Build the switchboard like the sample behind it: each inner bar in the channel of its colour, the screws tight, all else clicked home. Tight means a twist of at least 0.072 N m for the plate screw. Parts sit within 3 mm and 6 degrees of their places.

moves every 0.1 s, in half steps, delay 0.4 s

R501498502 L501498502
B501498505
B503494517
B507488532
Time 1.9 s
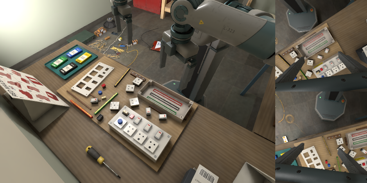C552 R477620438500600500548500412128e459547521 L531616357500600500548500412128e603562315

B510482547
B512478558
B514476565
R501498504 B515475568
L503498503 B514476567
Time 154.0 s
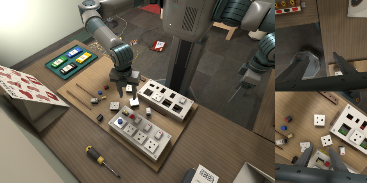C552 R479660363501600500598499480057e440586438 L607646353500600500440500420090e691583362

R487516501
hold
hold
hold
R501510504
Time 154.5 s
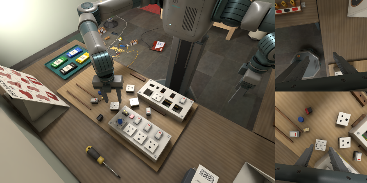C552 R463666361501600500600499497057e437590442 L606646353500600500440500420090e691583362

R501520504501500502500
R501534504
R500538503
R500534503
R500526503
R500518503
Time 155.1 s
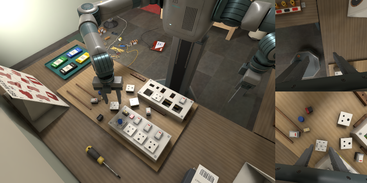C552 R462668361500600500600500497057e437591442 L607646353500600500440500420090e691583362

R500510503
R500506503
hold
hold
R500500503498500501460
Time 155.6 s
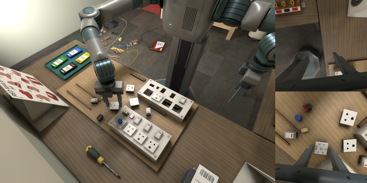C552 R462675361500600501600500497057e437595442 L606646353500600500440500420090e691583362

R500498503498500501460
R500498503500500500460
R500498503500500500490
R500496503499500498490
R500478503499500498490
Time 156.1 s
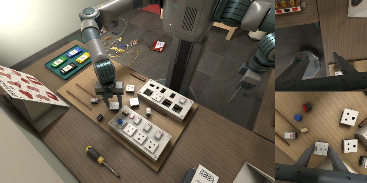C552 R462676361500600500600500497048e437596442 L607646353500600500440500420090e691583362

R501456504500502500500
R511426506500514500500
R525408513500532500500e502444496
R547418520500562500500
R563440527500586500500
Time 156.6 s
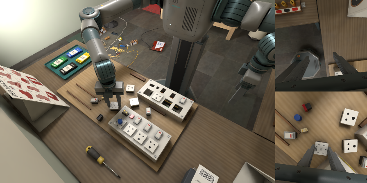C552 R462675361500600500600500497046e437595442 L606646353500600500440500420090e691583362

R577464531500602500500
R581476533500608497500
R581484533500612497500
R580488534499612498500
R581492535500612500500e517484483
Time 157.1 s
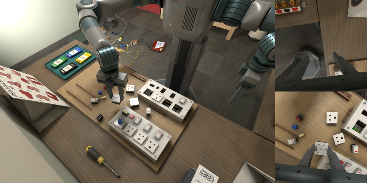C552 R469660364499600500594501467046e437586442 L607646353500600500440500420090e691583362

R581494535500612500500
R583496534500612497500
R583500534499614498500
R583504534499612498500
R576512532500604500500
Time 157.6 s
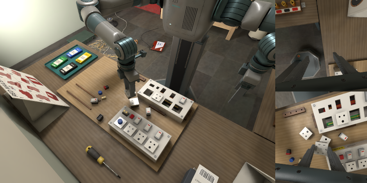C552 R486656370499600500541500409046e439582440 L606646353500600500440500420090e691583362

R565520529502588499500
R541530520502558499500
R520534511499530498500
R504526505
hold
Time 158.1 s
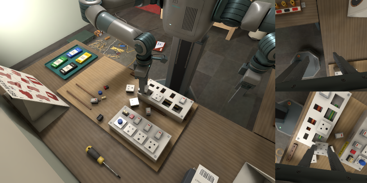C552 R504657376499600500461499408046e444580435 L606646353500600500440500420090e691583362

hold
hold
hold
R501500502500498500500
hold
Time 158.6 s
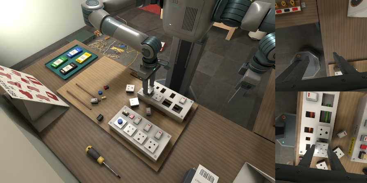C552 R509663378500600500439500421046e445584433 L606646353500600500440500420090e691583362

R501502502
R500502503
R500504503
R500506503
R500508503
R500512503
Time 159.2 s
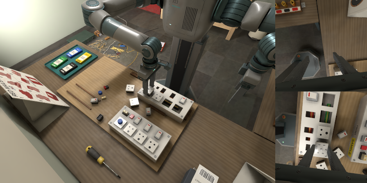C552 R509663378500600500440500420046e445584433 L607646353500600500440500420090e691583362

R500516503
R500518503e503508497
R500522503
R500524503
R500530503
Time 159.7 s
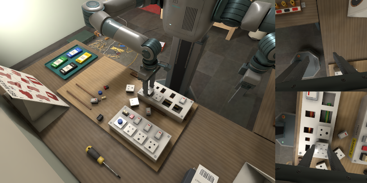C552 R509665378499600500440500420046e445585433 L607646353500600500440500420090e691583362

R500542503
R500544503
R500540503
R500528503
R500516503
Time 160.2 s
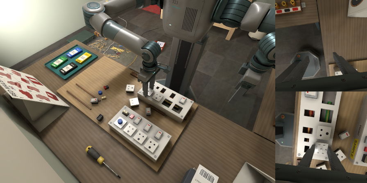C552 R509668378500600500440499420046e446587433 L607646353500600500440500420090e691584362

R500508503
R500502503
R500500503
hold
hold
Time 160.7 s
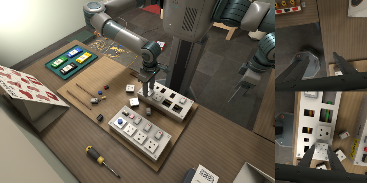C552 R509669378499600499440499420046e446587433 L607646353500600500440500420090e690584361

R500500503502498499510
R500500503502498499506
hold
hold
R501494504
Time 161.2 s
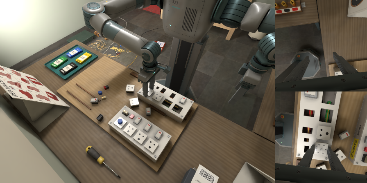C552 R509669378499600499440499420046e445587433 L607646353500600500440500420090e691584362

R500480503
R495464504500498500500
R472458516500484500500
R441462533500468500500
R409482550500448500500
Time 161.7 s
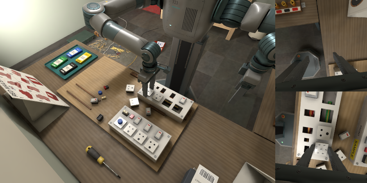C552 R509668378500600500440500420052e445587433 L607646353500600500440500420090e691584362

R388502560500436500500
R391524558500438500500
R409536550500448500505
R440540534501464502500
R465538520501478502500
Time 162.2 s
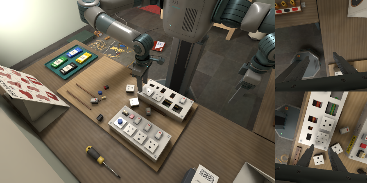C552 R499662383500600500458500409052e439583440 L607646353500600500440500420090e691584362

R484526509
hold
hold
hold
hold
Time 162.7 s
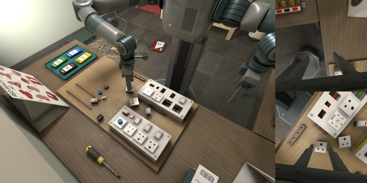C552 R483669391500600500488500401057e428588454 L607646353500600500440500420090e691584362

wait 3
R500508503
R501516502499500498500
R500522503e500510500
R500520503
R500516503
